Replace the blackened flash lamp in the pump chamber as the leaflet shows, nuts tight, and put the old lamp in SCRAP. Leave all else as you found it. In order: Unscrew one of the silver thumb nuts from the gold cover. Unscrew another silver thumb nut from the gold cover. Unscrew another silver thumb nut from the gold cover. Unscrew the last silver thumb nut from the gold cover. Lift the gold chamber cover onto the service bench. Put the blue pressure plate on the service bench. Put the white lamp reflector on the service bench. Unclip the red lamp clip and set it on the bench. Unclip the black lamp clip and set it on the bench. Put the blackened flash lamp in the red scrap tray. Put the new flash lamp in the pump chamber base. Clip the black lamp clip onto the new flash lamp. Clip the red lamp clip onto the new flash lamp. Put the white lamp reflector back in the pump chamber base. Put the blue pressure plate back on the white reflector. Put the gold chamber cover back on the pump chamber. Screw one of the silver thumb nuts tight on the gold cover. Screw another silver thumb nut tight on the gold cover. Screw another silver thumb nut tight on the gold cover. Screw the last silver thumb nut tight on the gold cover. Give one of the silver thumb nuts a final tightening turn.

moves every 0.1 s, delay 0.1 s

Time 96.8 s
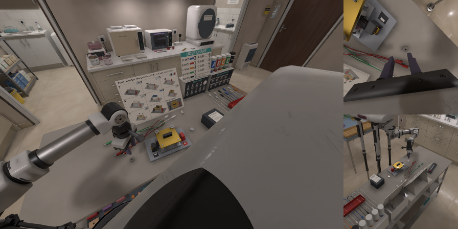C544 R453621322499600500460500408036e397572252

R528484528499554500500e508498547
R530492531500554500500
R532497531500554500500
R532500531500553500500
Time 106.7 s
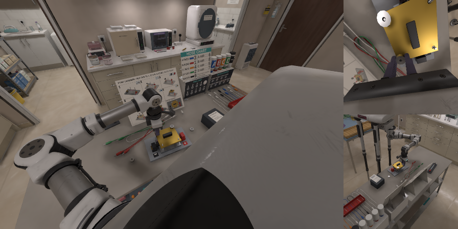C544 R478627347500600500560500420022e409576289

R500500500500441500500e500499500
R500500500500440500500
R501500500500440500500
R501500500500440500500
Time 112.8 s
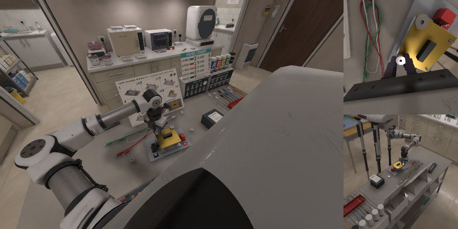C544 R478629348500600500597500475022e409576289

R500500499500441500500
R501500499500441500500
R501500499500440500500
R501500499500440500500
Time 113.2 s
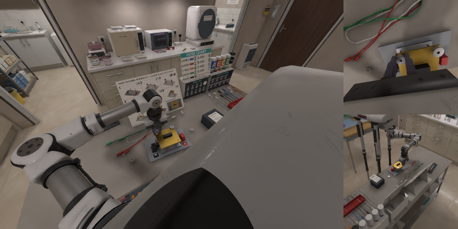C544 R478629348500600500580500560022e409574289

R501500499500440500500
R501500499500440500500
R501500499500440499500
R501500500500445499500
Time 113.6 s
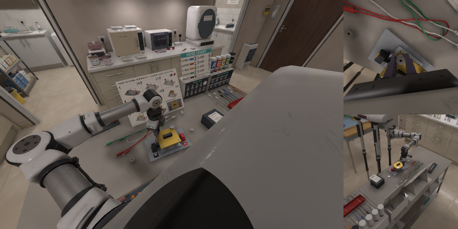C544 R478629347500600499503501600022e409571289

R501500500500466500500
R501500500500487500500
hold
hold
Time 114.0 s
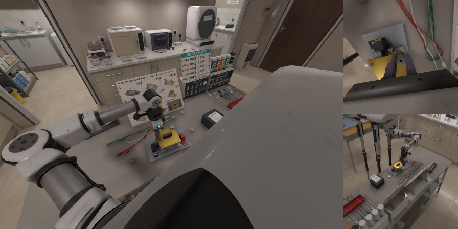C544 R478628347500600500461500592022e409569289

R501500500500501500510
R501500500500504500508
R501500500500518500500
R501500500500534500500
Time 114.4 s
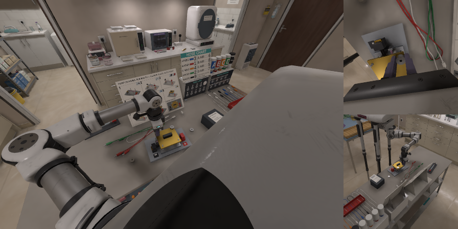C544 R478629347500600499471500596032e409570289

R500500500500547500500
R500500500500555500500e500508501
R500500500500559500500
R500500500500560500500
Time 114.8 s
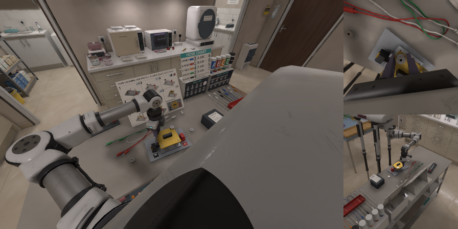C544 R478629347500600499557501582030e409572289

R500500500500560500500
R500500500500559500500e501506501
R500500500500559500500
R500500500500560500500
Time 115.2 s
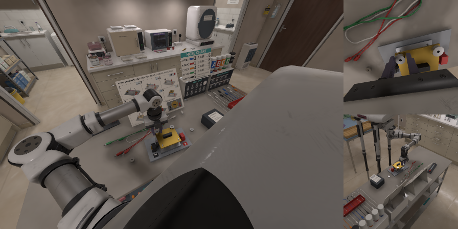C544 R478627347500600499600500507030e409573289

R500499500500560500500
R500500500500560500500
R500500501500560500500
R500500500500560500500e500508501
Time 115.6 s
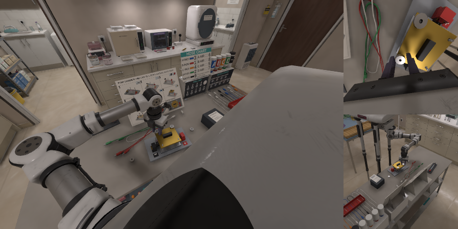C544 R478627347500600499575500434030e409574289

R500500500500559500500
R500501500500559500500
R500502500500560500500
R500500500500560500500e500504500
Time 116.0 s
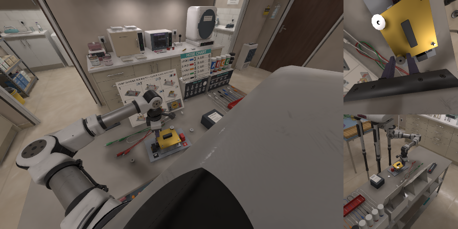C544 R478629347500600500496500400030e409578289

R500499500500560500500
R500500500500560500500
R500500500500560500500e501503501
R500500500500559500500
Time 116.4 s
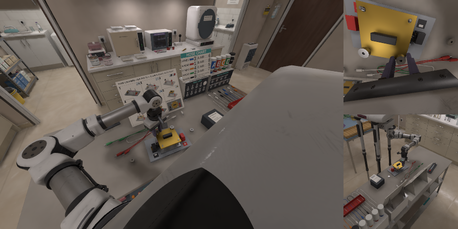C544 R478629347500600499413500451030e409579289

R500500500500559500500
R500500500500556501500e500502501
R500500500500535501500
R500500500500513500500
